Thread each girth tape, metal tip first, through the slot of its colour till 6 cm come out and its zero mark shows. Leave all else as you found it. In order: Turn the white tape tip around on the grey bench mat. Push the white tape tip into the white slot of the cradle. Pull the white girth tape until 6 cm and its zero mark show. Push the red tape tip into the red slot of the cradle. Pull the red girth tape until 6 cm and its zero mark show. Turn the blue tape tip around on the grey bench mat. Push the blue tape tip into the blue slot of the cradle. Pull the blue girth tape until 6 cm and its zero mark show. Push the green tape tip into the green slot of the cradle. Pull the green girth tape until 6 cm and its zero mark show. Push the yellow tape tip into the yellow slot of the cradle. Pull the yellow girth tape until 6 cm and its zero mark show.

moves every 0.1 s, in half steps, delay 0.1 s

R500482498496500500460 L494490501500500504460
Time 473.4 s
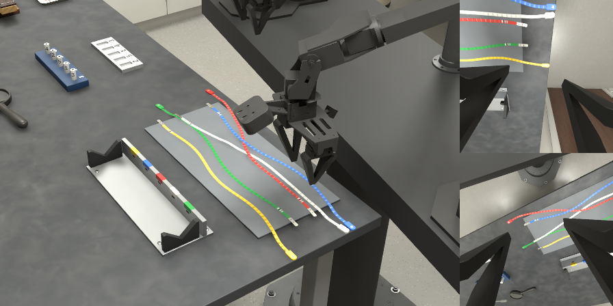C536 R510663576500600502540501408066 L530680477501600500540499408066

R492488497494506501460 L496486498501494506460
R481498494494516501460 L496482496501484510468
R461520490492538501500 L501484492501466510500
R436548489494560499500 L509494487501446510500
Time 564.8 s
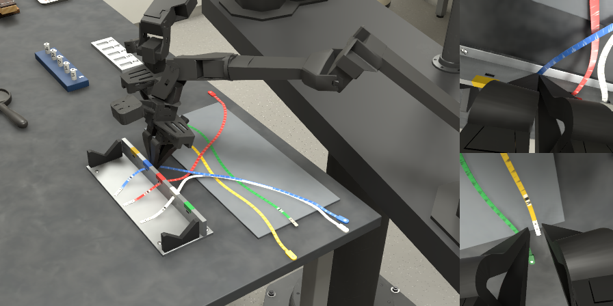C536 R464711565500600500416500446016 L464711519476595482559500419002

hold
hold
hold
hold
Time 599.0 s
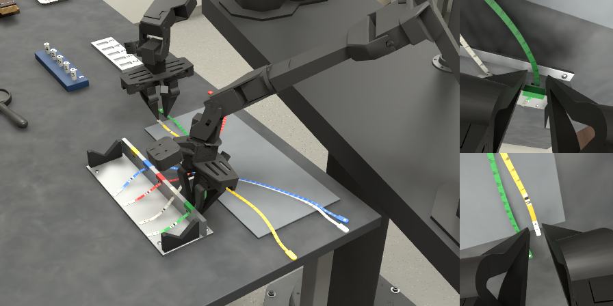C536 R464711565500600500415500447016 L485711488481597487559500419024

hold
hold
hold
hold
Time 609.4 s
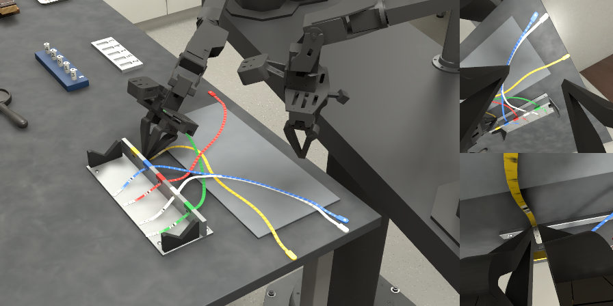C536 R459713531455579458567499425006 L531675489500600501477501403065

hold
hold
hold
hold
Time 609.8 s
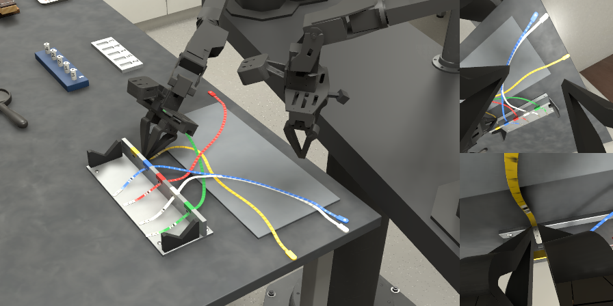C536 R458713531455579458567499425006 L531675489500600501477501403065

hold
hold
hold
hold
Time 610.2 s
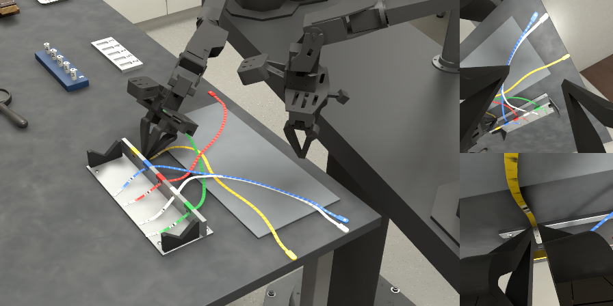C536 R458713531455579458567499425006 L531675489500600501477501403065

hold
hold
hold
hold
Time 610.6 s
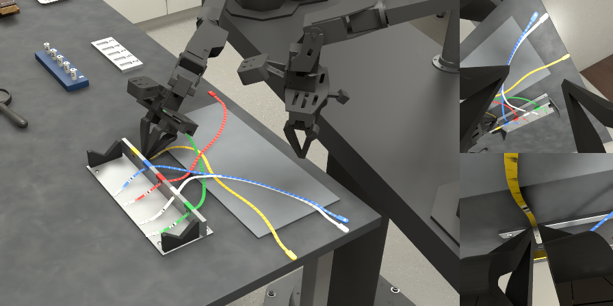C536 R458713531455579458567499425006 L531675489500600501477501403065

hold
hold
hold
hold
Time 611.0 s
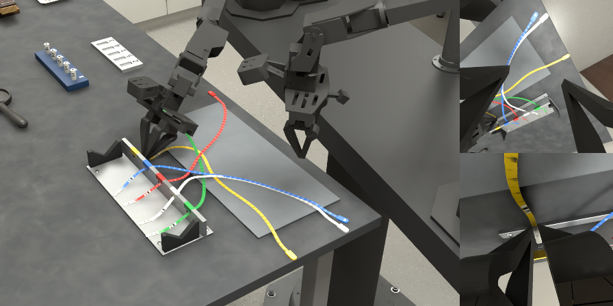C536 R458713531455579458567499425006 L531675489500600501477501403065

hold
R495478488
R491476487494498503500
R488474485
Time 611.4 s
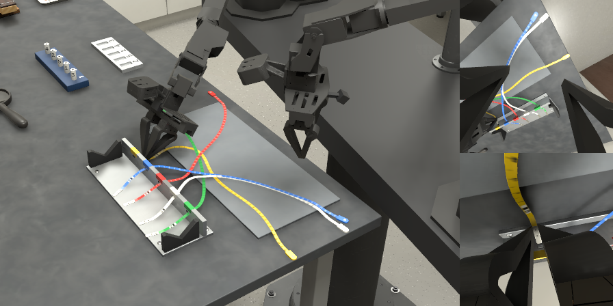C536 R458713531454579458567499426006 L531675489500600501477501403065

R486472485
R486470485494500503500
R487470487
R487470489494502503509
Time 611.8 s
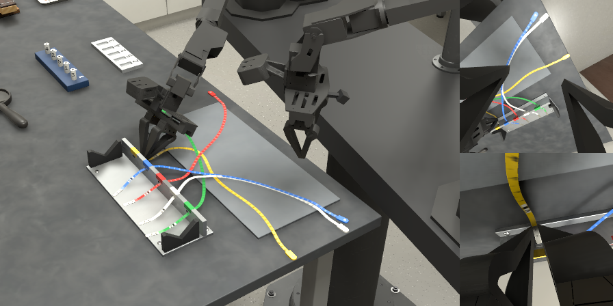C536 R458713530455579458568499426006 L531675489500600501477501403065

hold
hold
hold
hold
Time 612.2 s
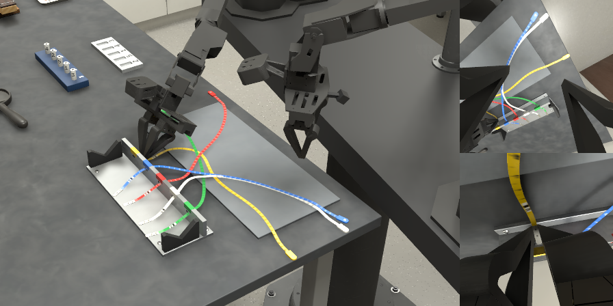C536 R458712530454578458567499426006 L531675489500600501477501403065

hold
hold
hold
hold
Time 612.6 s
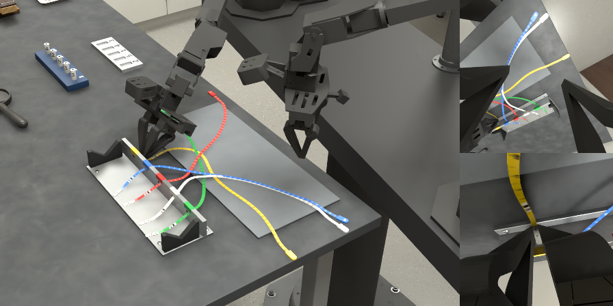C536 R458712530454578458567499426006 L531675489500600501477501403065

hold
R497460492492500503500
R503450494490500503500
R506452495
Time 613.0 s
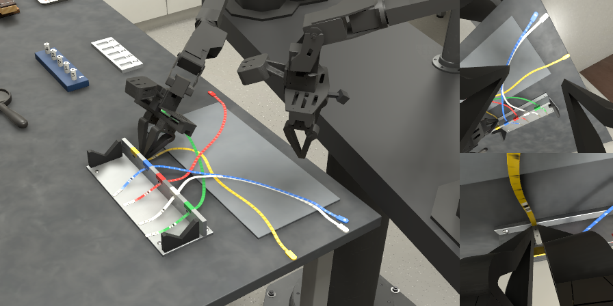C536 R458713530454578458567499426006 L531675489500600501477501403065

R507452493
R501462490
R495474488494500503500
R495476488
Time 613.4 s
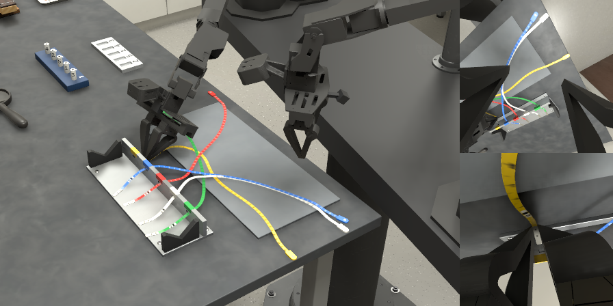C536 R458714532454578458567499426006 L531675489500600501477501403065

hold
R495480490
hold
hold
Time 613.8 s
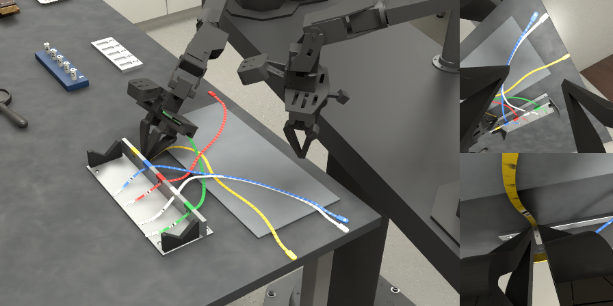C536 R458714531454578458567499426006 L531675489500600501477501403065

R493476487
R490474485
R488472485
R486472485
R485470488494500503500
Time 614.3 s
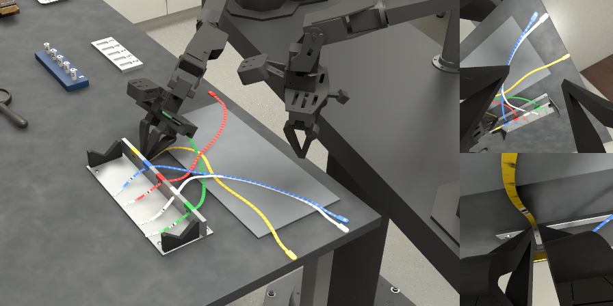C536 R458714530454578458567499426006 L531675489500600501477501403065

R485470490
hold
hold
R493460491492500503500
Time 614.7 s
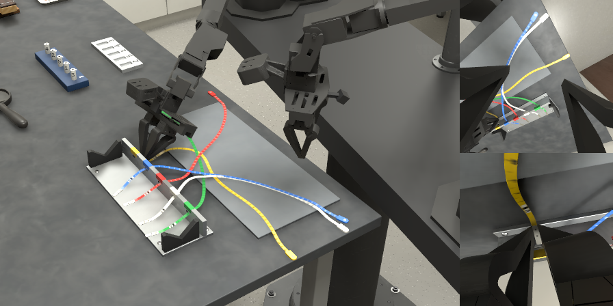C536 R458713530454578457568499426006 L531675489500600501477501403065

R499450492490500503500
R501450494
R502456498
R498466496492500503500
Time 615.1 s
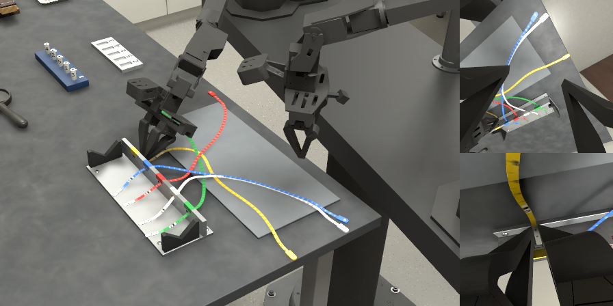C536 R458714531454578457567499426006 L531675489500600501477501403065

R493476493494500503500
R491478491
hold
hold
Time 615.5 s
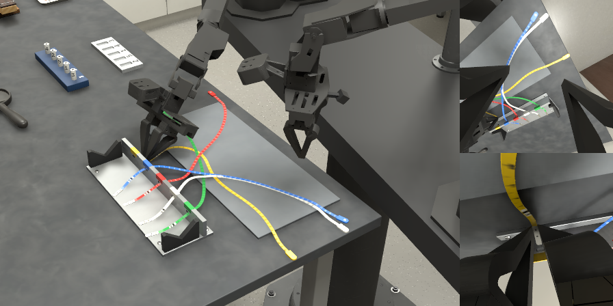C536 R458714531454578457567499426006 L531675489500600501477501403065

hold
hold
hold
R491478493
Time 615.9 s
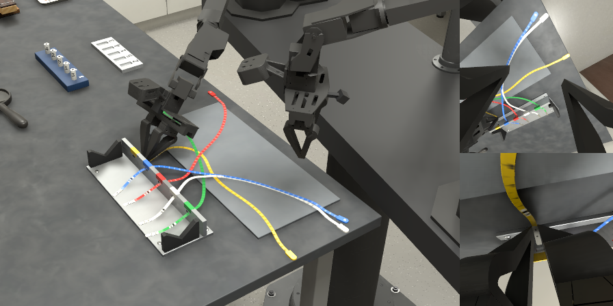C536 R458714531454578457567499426006 L531675489500600501477501403065

hold
hold
hold
hold
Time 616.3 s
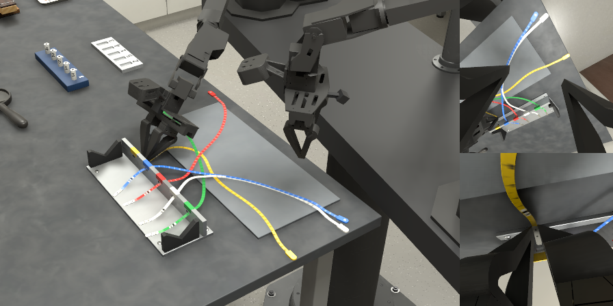C536 R458714531454578457567499426006 L531675489500600501477501403065

hold
hold
R487478491
R485476490
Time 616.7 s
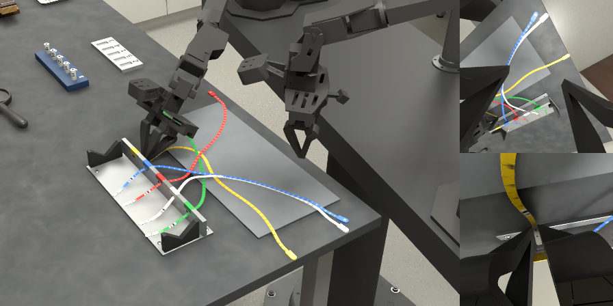C536 R458714531454578457567499426006 L531675489500600501477501403065

R483474488
R481472488496502500500
R481472490
R479470490
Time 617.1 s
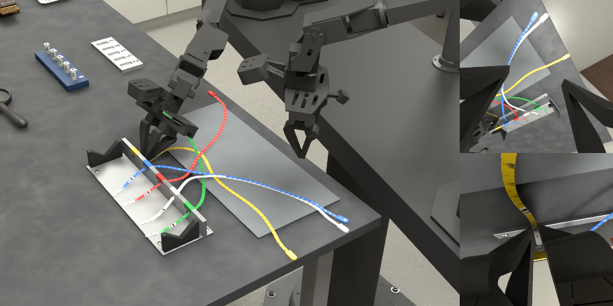C536 R458713530454578457568499427006 L531675489500600501477501403065

hold
R481474494496502502500
hold
hold
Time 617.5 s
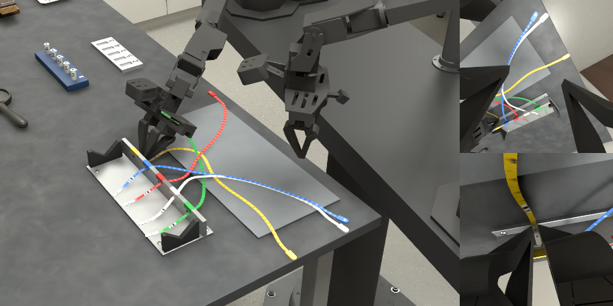C536 R458713529454578457568499426006 L531675489500600501477501403065

R489456493492502503500
R493440495490502503500
R501434508494504499500
R509428523497510494500
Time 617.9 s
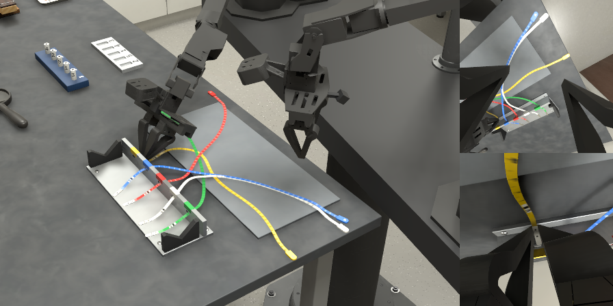C536 R458713530454579458567500426006 L531675489500600501477501403065

R515424543504518483500
R516426557511530475500
R517444567516542466500
R511464569516556462500
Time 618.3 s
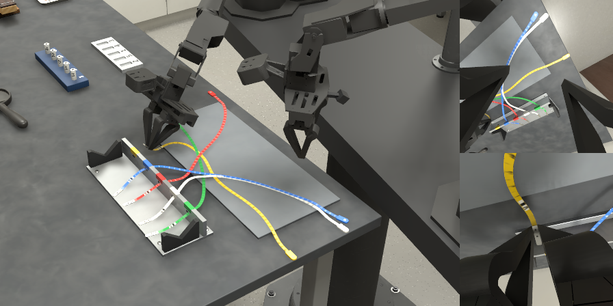C536 R461711540460587472557500418006 L531675489500600501477501403065

R502466560512570459500
R497462551506580459500
R497462551502586460500
R500468552498586458500
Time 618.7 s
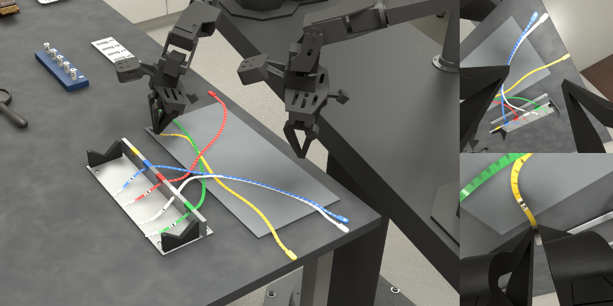C536 R463709550475596493517497401006 L531675489500600501477501403065

R499472544492586463500
R498476536488582465500
R497478528487572473500
R496476517486556481500
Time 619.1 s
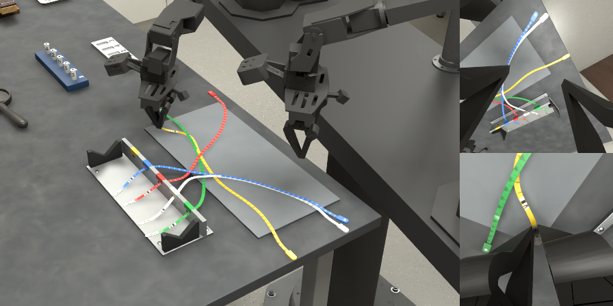C536 R463713559494600500469498405006 L531675489500600501477501403065

R499486506489534491500
R502496502493518495500
R502490496
R504490496496504500510
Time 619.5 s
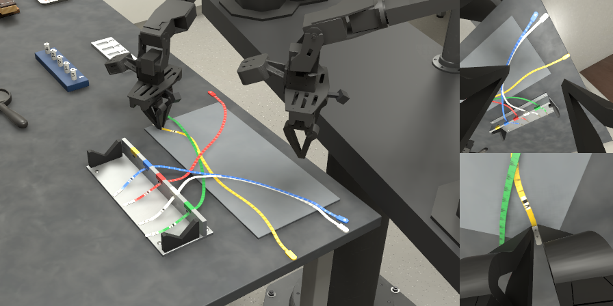C536 R463715561499600499455498411006 L531675489500600501477501403065

hold
hold
hold
hold
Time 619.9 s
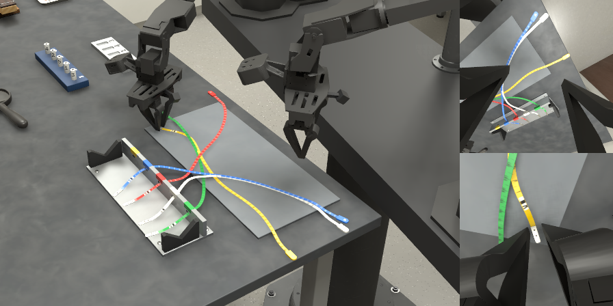C536 R463715561498600498454497411016 L531675489500600501477501403065

hold
R504492500
R504494500
hold
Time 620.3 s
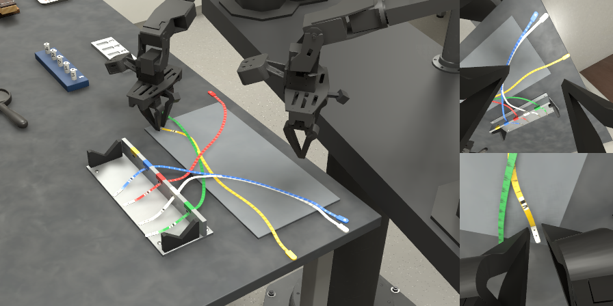C536 R463715560498600498454497411016 L531675489500600501477501403065

R504496500
hold
R504496500500498500497
hold
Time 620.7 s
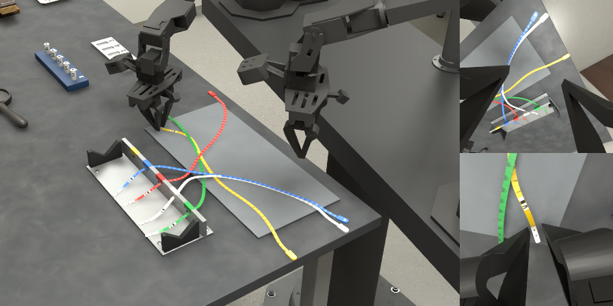C536 R463715561498600498454497411014 L531675489500600501477501403065

R502496498500500500497
hold
R502496496498500500497
hold
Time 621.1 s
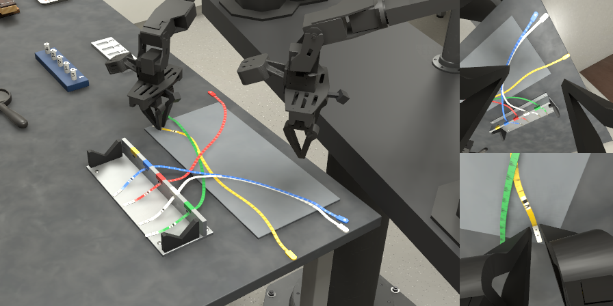C536 R463715561499600499454499411009 L531675489500600501477501403065

R499496494496500500497
hold
hold
hold
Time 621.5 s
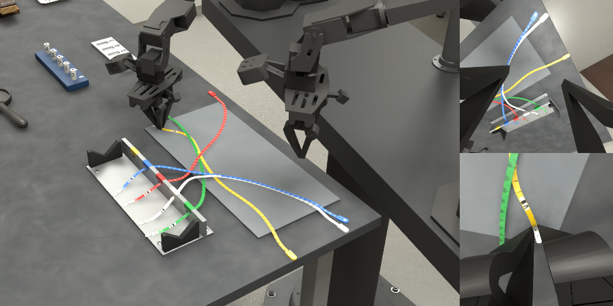C536 R463715561499600498454497411006 L531675489500600501477501403065

hold
hold
hold
R502496500500500500509
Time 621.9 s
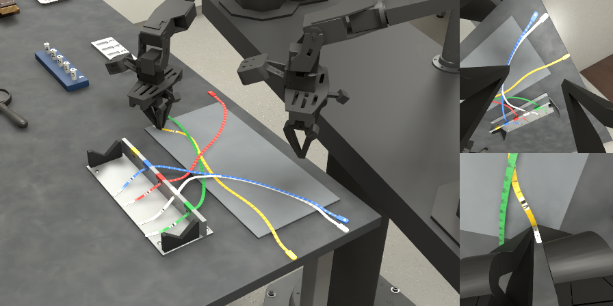C536 R463715561499600498454497411006 L531675489500600501477501403065

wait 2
R502496500500500500509
hold
R500488498
R493464491496500502509
R486440483493498507500
R488440477495488511500
R493450477499476514500
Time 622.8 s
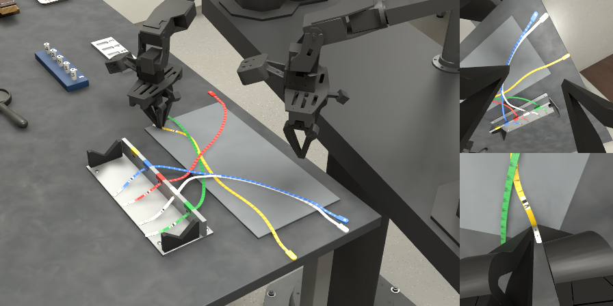C536 R463713561498600498455498411006 L531675489500600501477501403065

R503456468504456520500
R514464458505438528500
R518456446502424536500
R521446435497416545500
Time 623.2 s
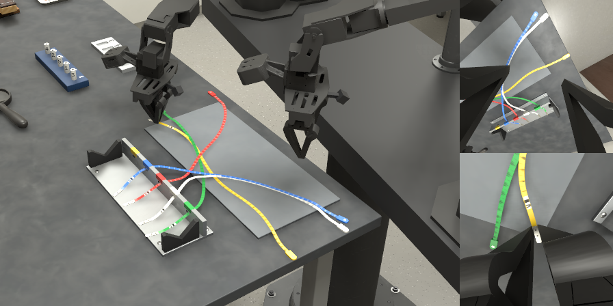C536 R462709557488599500479498402006 L531675489500600501477501403065

R518450428489414549500
R514454424485414552500
R510452423477416553500
R506454421473420551500
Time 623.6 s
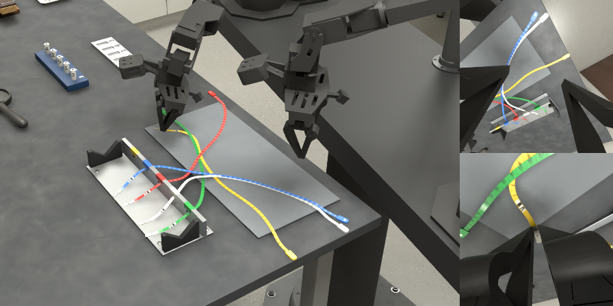C536 R466709548467594489527498404006 L531675489500600501477501403065

R496474428474430543500
R485492435478444535500
R472488443480462524500
R460486450484478516500
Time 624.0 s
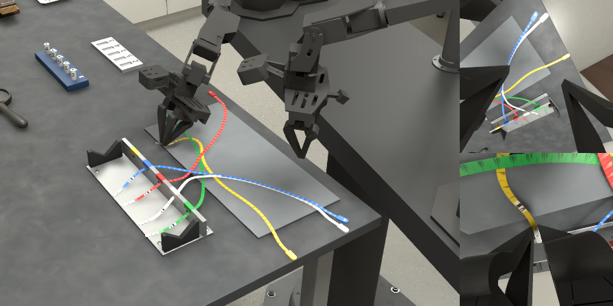C536 R466711538456583465561499421006 L531675489500600501477501403065

R458492464
R457486470
R467480477494500503500
R478480482
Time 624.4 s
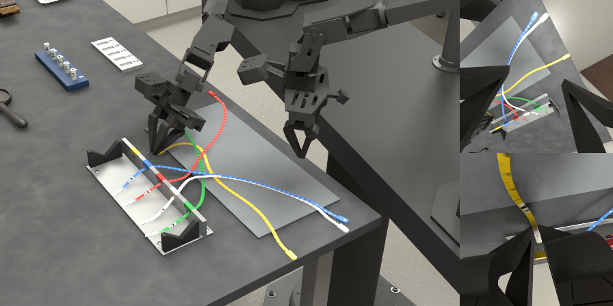C536 R461713533455580460567499425006 L531675489500600501477501403065

R486478485
R491480487
hold
hold
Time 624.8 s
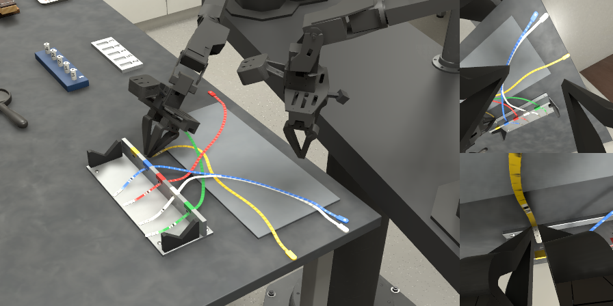C536 R459713533455580460567500425006 L531675489500600501477501403065

hold
R489474489
R487472487
R484472486
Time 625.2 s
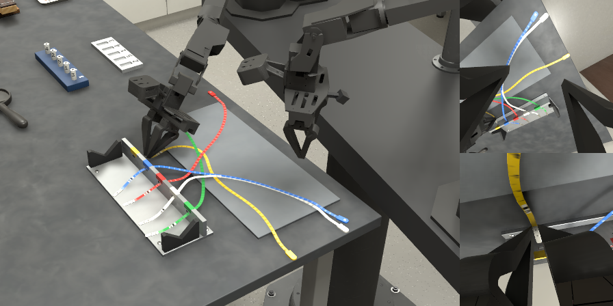C536 R459713532456580460567500425006 L531675489500600501477501403065

R484472486
hold
hold
hold
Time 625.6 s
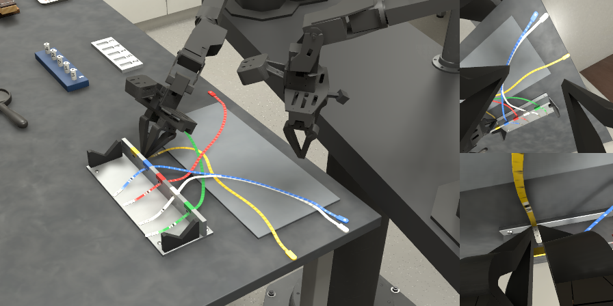C536 R458712531455580460567500425006 L531675489500600501477501403065

hold
R493474491
R491474489
R489472487
R487472487496502500500
hold
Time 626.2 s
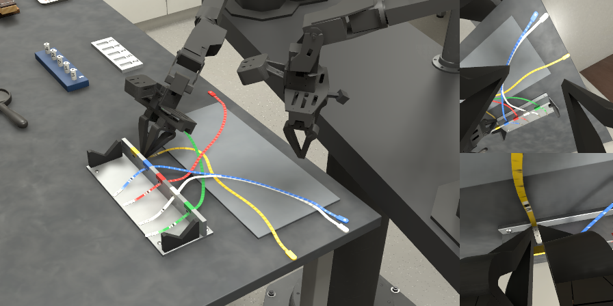C536 R458712531455580460567500425006 L531675489500600501477501403065

hold
hold
R489470491
R487466491494502503500
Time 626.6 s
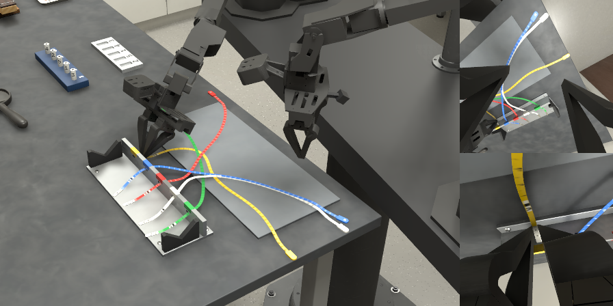C536 R458712531456581461566500425006 L531675489500600501477501403065

R485462490
R485460488494504503509
R482458486
R480458486
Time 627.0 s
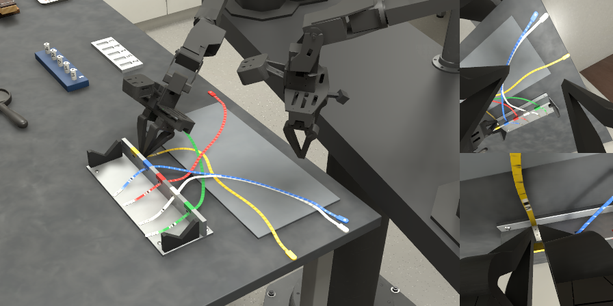C536 R457710530455581461565500424006 L531675489500600501477501403065

hold
R485470492494500503509
hold
hold
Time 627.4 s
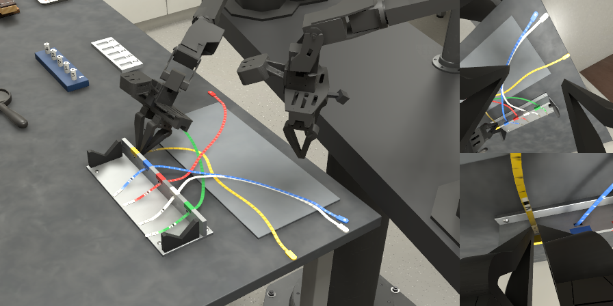C536 R456709530455580461565500424006 L531675489500600501477501403065

hold
hold
hold
R497464490
hold
